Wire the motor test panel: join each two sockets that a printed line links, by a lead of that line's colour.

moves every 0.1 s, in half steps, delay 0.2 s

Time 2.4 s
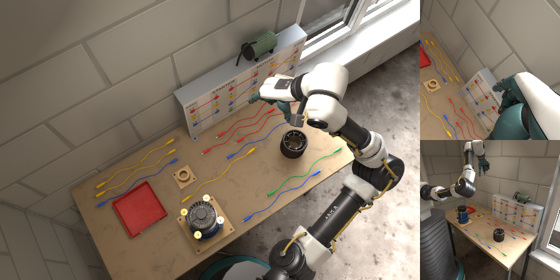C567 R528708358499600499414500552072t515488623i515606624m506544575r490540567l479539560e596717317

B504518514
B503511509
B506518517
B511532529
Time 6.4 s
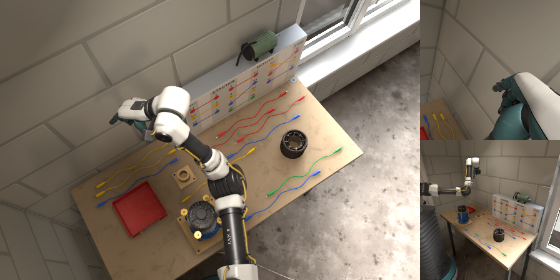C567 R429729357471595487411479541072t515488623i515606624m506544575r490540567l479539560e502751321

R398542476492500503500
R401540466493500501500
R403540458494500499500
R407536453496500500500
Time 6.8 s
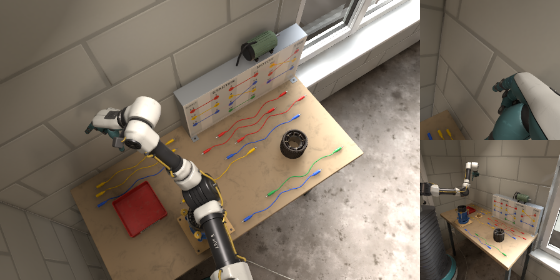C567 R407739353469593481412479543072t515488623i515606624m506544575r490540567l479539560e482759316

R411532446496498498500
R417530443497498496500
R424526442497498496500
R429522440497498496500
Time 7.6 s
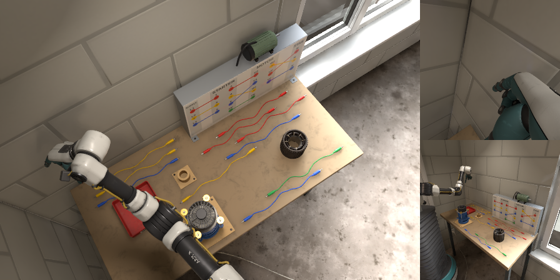C567 R373752332473593474410486542072t515488623i515606624m506544575r490540567l479539560e452765296

R469506460501498498500
R475504465
R482500473501498498500
R489498481
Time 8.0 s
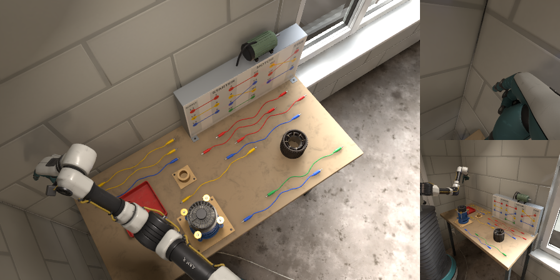C567 R365755323475593474409487540072t515488623i515606624m506544575r490540567l479539560e446766289

R496498489
hold
hold
hold
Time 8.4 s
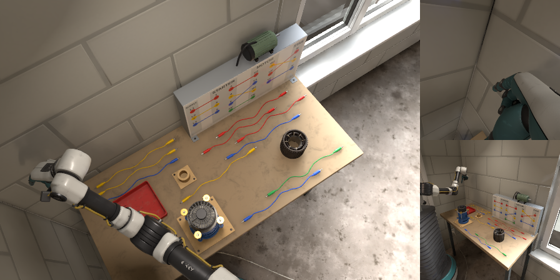C567 R363755320476593474409488539072t515488623i515606624m506544575r490540567l479539560e443766286

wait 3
R501494494
R502492492
hold
hold
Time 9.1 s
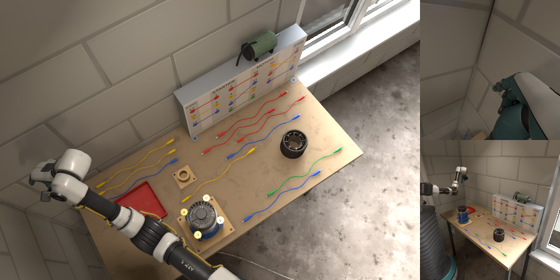C567 R363755320476593474409488539072t515488623i515606624m506544575r490540567l479539560e443766286

hold
R504510497501506498500t500506502i500494502
R506526501500512496500t500512502i500489502
R507556504501524494500t500511501i500488501
R509578509502534492500t500510499i500489497
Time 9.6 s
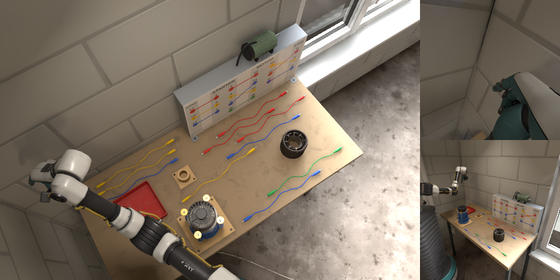C567 R363755320476594474409488541070t515489623i515604624m506544575r490540567l479539560e443767285

R510602512502542487500t500508495i500490491
R512610515503548486500t500510489i501487483
R515618514502548487500t501511484i501490486
R517618515501544489500t501510487i501491492
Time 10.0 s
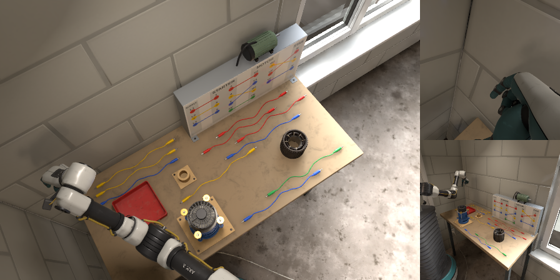C567 R365771323476595480420493559046t515504623i515586622m506544575r490540567l479539560e445778281

R520618514502538492500t501512492i501491498
R522618513503532495500t500510497i500494499
R524618514501528498500t500504499i500495500
R526618515500528500500
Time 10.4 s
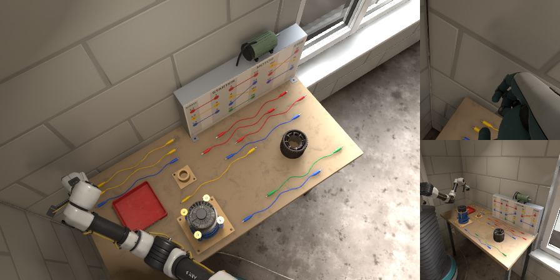C567 R368796327479597488442498581025t517518607i517572608m506544575r490540567l479539560e450790273

R526618515502528501500
R524618514502526501500t500501500
R519606512498518504500t500503500
R513596509496512507500t500502500
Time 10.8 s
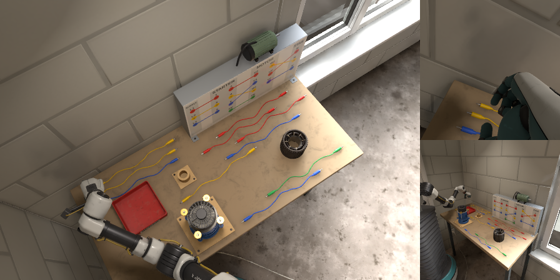C567 R373821331478597492459498591018t517523606i517568608m506544574r490540567l479539560e458800269

R510578507495502511500t500503499i501495498m500500499r500500498l500500499
R505562503492496512500t500501500i500500499m501500500r500500499l500501500
R502538501493494510500i500501500m500500501
R501522498496494507500m500500501
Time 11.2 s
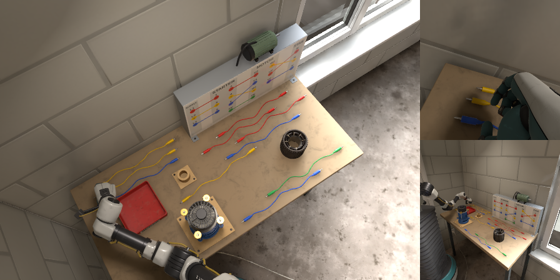C567 R376842333473596492468499595015t517526606i517567608m506544574r490540566l479539560e463805268

R501508498
Rl500499500
R501494498499500502500
hold
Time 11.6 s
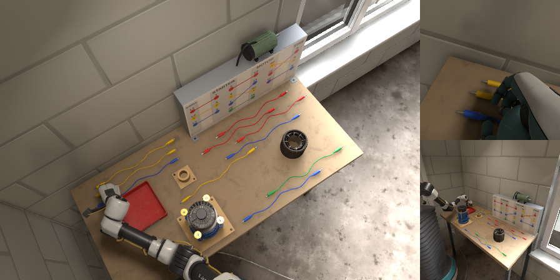C567 R376848333469594488464500593014t517526606i517567608m506544575r490540566l479540560e466806269

hold
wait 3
R499496497
hold
hold
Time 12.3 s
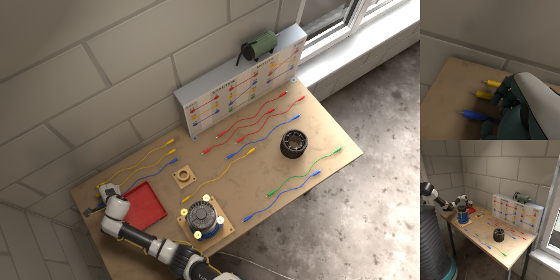C567 R376848333468594487464501593014t517526606i517567608m506544575r490540566l478539560e466806269

hold
R497500496
R492504494
R485512490501500498500
R482518487
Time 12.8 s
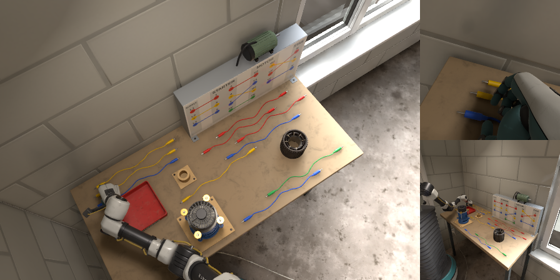C567 R375848333468594487464501593014t517526606i517567608m506544575r490540566l478539560e465806269

R484522487503500499500
R488522492
R494518495
R497510496
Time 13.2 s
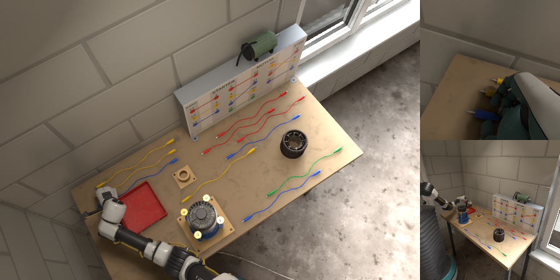C567 R371853331469594488464500593014t517526606i517567608m506544575r490540566l478539560e462804268

hold
R501500498t501500500
hold
hold
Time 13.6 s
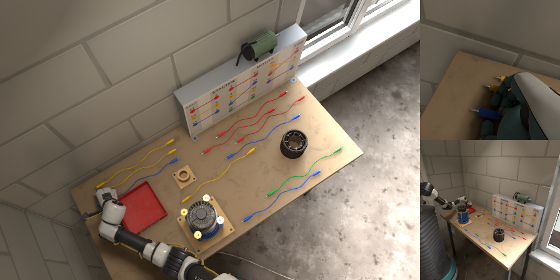C567 R371855331469594488464500593014t517526606i517567608m506544575r490540566l478539560e461803267

Rt500500501
Rt500505500i500495500
hold
Rt500504500i501495500
Ri501495500
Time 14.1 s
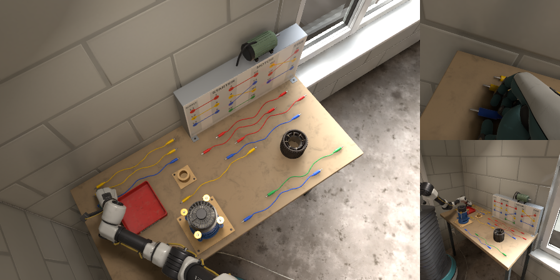C567 R371855331469594488464500593011t518528606i517565608m506544575r490540566l478539560e461803267

Ri501495500
Rt500502500i500495500
Rt500503500i500495500
R502498496t500504500i500495500
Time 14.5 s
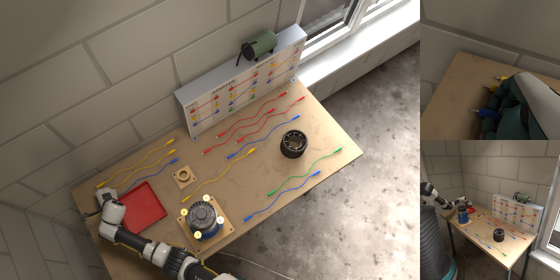C567 R371855331469594488464500593005t518531606i519559608m506544575r490540566l478539560e460803267

Rt500499500i500499500
Rt500504498i501496497m500500498r500500499l500501499
Rt501508496i502493495m500500497r500500497l501500497
Rt501511495i502491494m500500497l501500497
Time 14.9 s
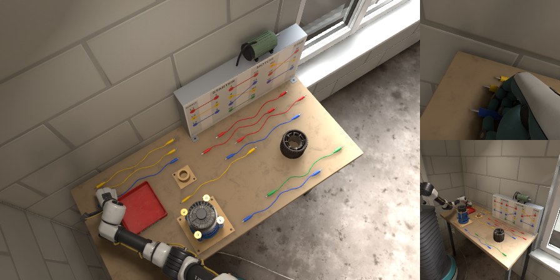C567 R371855331469594488464500593003t518532606i519556608m506544575r490540566l478539560e461803267

R501492498m500500497r500500497l501501497
R501482498500502500500t501509496i501491496m500500497r500500497l501501497
R502458501499508502500t500505498i500494498m500500497
R506430505501518503500t500504499i501496499m500500497r500500497l500500498
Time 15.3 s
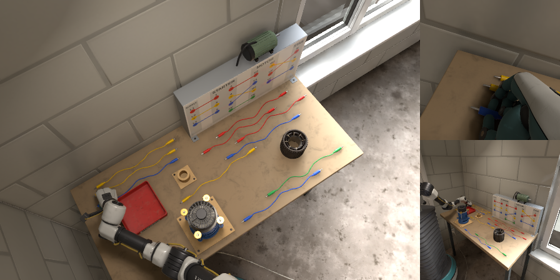C567 R371855331469594488464500593000t518535605i519556607m506544571r490540562l479540556e461803267

R509404513500530504500t500504498m500500497l500500498
R512388517500542504500t500505497i501495497m500500497r500501497l500500498
R512376521501552507500t500506496i500493496m500500497l500501498
R512372524501558507500t501507496i501492496m500500497
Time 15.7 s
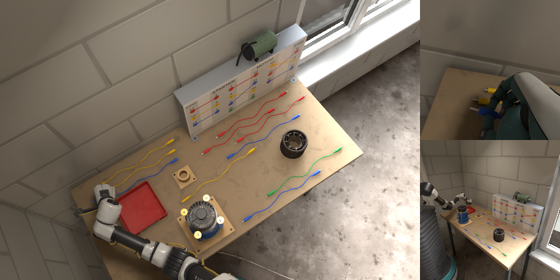C567 R372841334465593493479500598000t518534606i519556608m506544567r490540559l479540553e461804267

R513372527498558508500t501508496i502491495m500501498r500501499
R512370526497554510500t501510495l500501499
R509370522495544513500t501511494i502490494m500501499r499501499
R504368520493532519500r499502499
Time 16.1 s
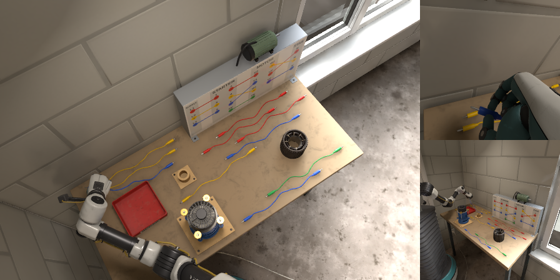C567 R374815340460591507518500598000t518534606i519555608m507544563r490541557l478541552e454798268

R499368520491522522500t500510495i500490495
R497370519489514526500t501507497i498494497
R496374516491508527500t501505498i498495498
R496384512492506525500
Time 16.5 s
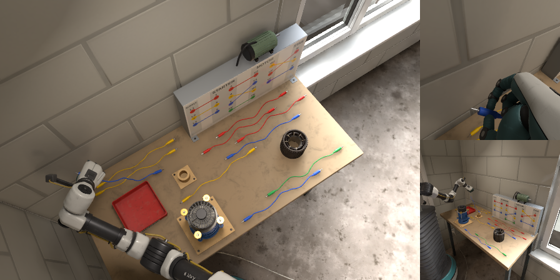C567 R374789344450586512538510592000t517535606i520555608m507545563r490543556l478542551e446787272

R496404509492504521500t501506497
R497432505495502515500
R499462502497502510500
R501484498
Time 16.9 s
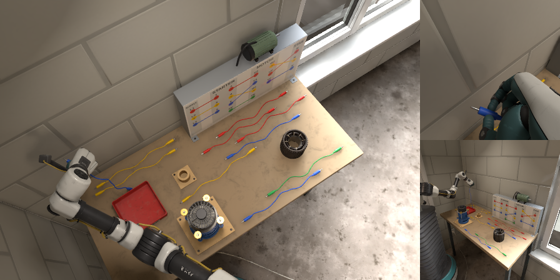C567 R372768347437577509539522589001t518534606i519555608m507545563r490543556l478542551e443776278

hold
R502496496
hold
hold
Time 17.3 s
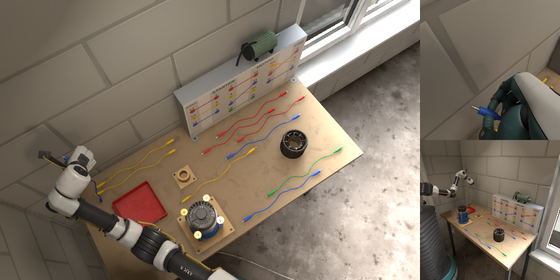C567 R372765348434575509539524589001t518534606i519555608m507545563r490543556l478542551e442773279

hold
hold
hold
R503496495
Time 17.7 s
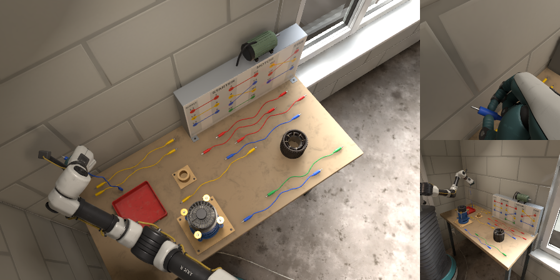C567 R372765348434575509539524589001t518534606i519555608m507545563r490543556l478542551e442773279

hold
hold
hold
hold
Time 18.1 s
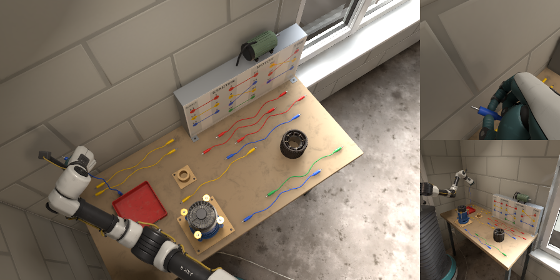C567 R372765347434575509539524589001t518534606i519555608m507545563r490543556l478542551e442774279

hold
B496495497
B491487492
B486478487
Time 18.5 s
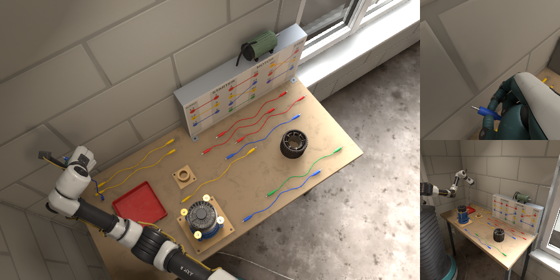C567 R372765347434575509539524589001t518534606i519555608m507545563r490543556l478542551e442774279

B482472483
B478468480
B477467480
R498496495 B479468481
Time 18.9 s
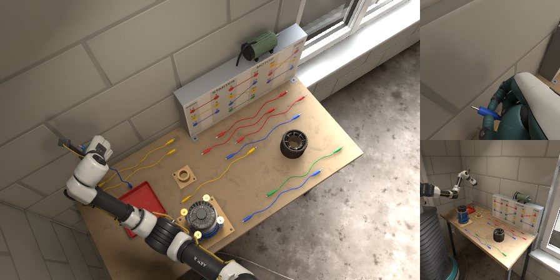C567 R388765359435575512543523587001t518534606i519555608m507545563r490543556l478542551e453774287

B481471482
B485477486
B489484490
B495492495
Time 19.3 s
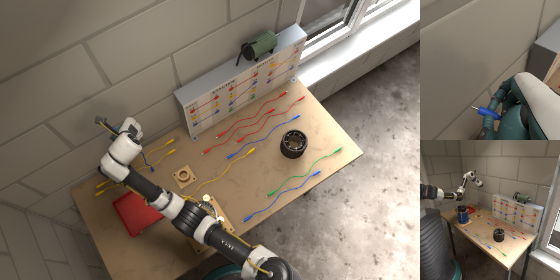C567 R411765374435575515548524585001t518534606i519555608m507545563r490543556l478542551e472774298

B497495497
B495490495
B491482489
B487474485
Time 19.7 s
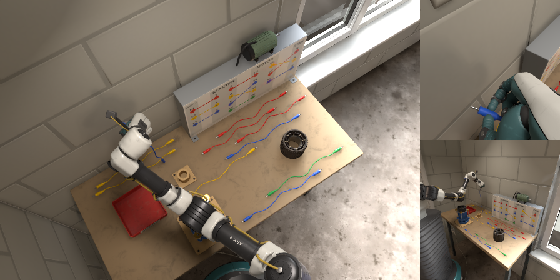C567 R417765377436575516549523584001t518534606i519555608m507545563r490543556l478542551e478773301

B483467481
B481464480
B481464480
B483467482
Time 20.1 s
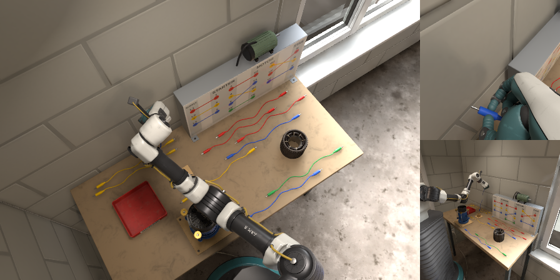C567 R436765390437575520553523581001t518534606i519555608m507545563r490543556l478542551e492774311

B486473484
B489479487
B493487492
hold
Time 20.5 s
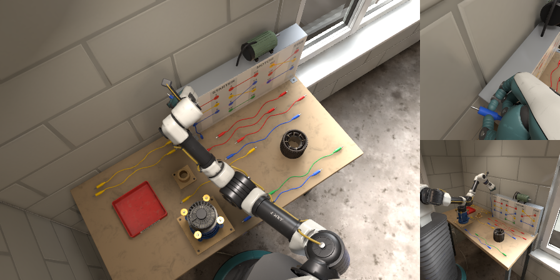C567 R458765403438575522557524579001t518534606i519555608m507545563r490543556l478542551e510773320

hold
hold
hold
hold
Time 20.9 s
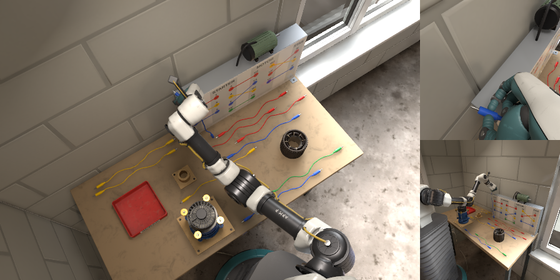C567 R461765405438575523558523578001t518534606i519555608m507545563r490543556l478542551e514773323

hold
hold
hold
hold
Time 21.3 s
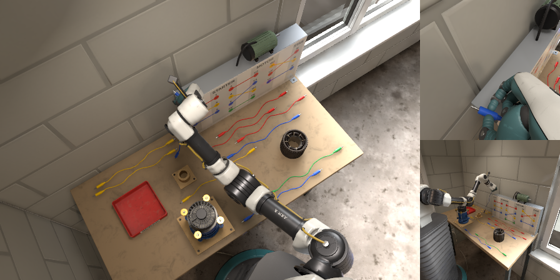C567 R462765405438575523558524578001t518534606i519555608m507545563r490543556l478542551e515774323

hold
Rt500505498
hold
R505496494501500503500
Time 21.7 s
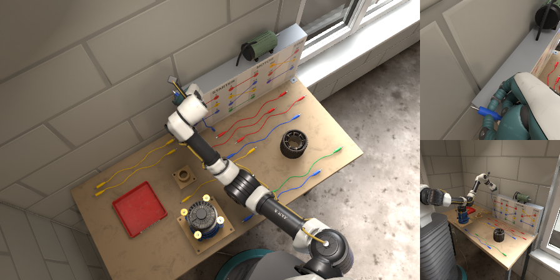C567 R461765405438575523558524578001t518534606i519555608m507545563r490543556l478542551e514774323

R512498481504498506500
R520502465506496514500
R530506446511494523500
R540506430514492530500
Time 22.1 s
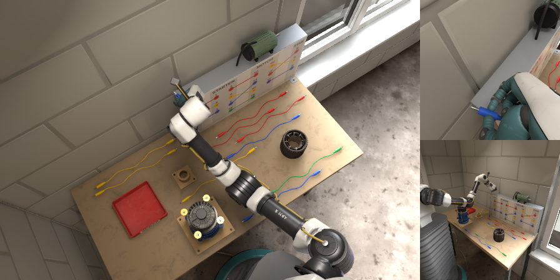C567 R463765403436573524556524579001t518534606i519555608m507545563r490543556l478542551e516776323

R548504412517488533500t500507497i501493496
R552500401518486531500t501509496i502491495
R553494395514484521500t501510495i502490494
R551488398510484507500t501511494i502489493
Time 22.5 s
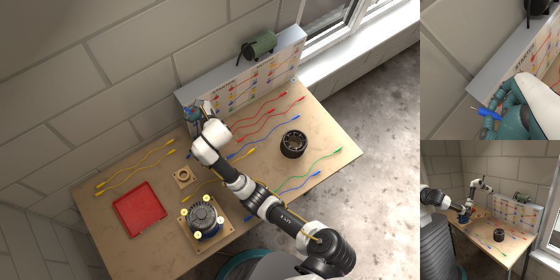C567 R470766389421555526546526585001t518534606i519555608m507545563r490543556l478542551e528794318

R548498421503488499500t501512494
R548516454496492494500
R549544500491496491500i499489493
R552568535486500493500t503512493
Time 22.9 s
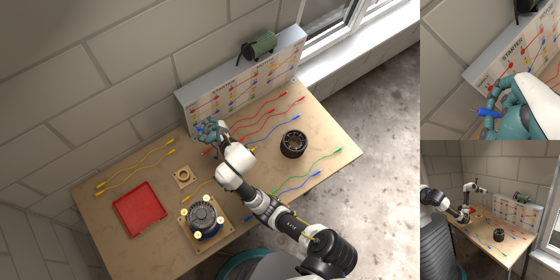C567 R481766371416549522537524590000t517534606i523554608m507545563r490543556l478542551e539806310

R555586555481504493500t503509495i499492495
R555588559480506495500t502510495
R549588558477508497500t501511495i502490494
R539588556473512500500t501512494i501489493
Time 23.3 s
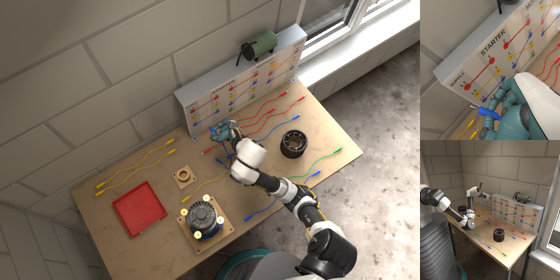C567 R492781379419556517539531587000t518534606i520555608m507545563r490543556l478542551e566806320

R528588552466516505500
R518592549460520509500
R512592548453524512500
R509592545451526513500
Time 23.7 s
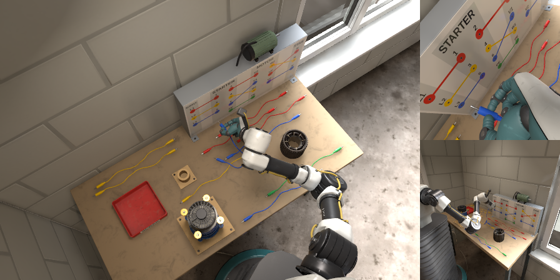C567 R499800390419557512545549574000t518535606i519555608m507545563r490543556l478542551e589796328

R504590545453526514500
R503584544458524512500
R496570543466520510500
R489552544475516505500
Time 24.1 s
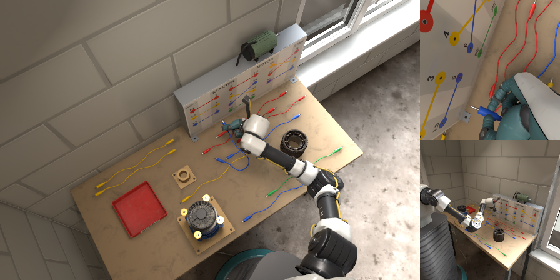C567 R501819400415552508550574544000t518535606i519555608m507545563r490543556l478542551e586795329

R481534542486510502500
R478518536
R481506524500502500500
R488500514t502511494i502490494
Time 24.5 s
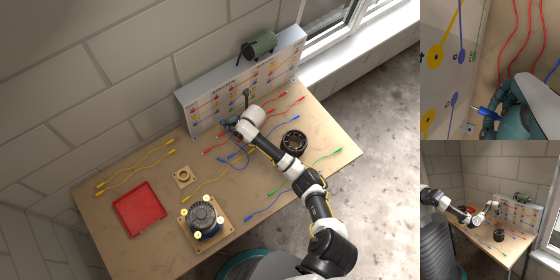C567 R498830409414550508550582527000t518535606i519555608m507545563r490543556l478542551e574797330

R495498506501502498500t501507496i501494496
Rt501506497i501495497
hold
hold
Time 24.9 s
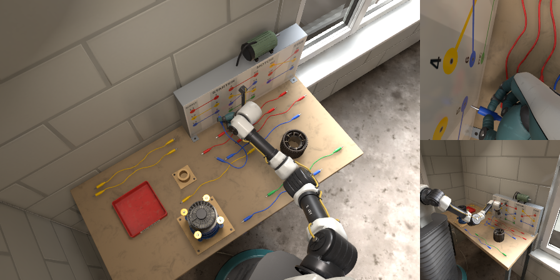C567 R496831412414551508551582526001t518534606i519555608m507545563r490543556l478542551e566796331

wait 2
R503494499
R504494500
hold
R501496498
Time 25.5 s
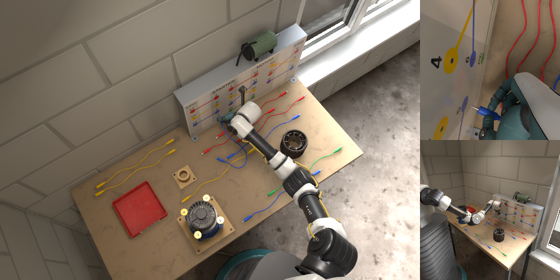C567 R496831413414551509551582526001t518534606i519555608m507545563r490543556l478542551e566796331

hold
hold
hold
R498496499502500501500
R496496500
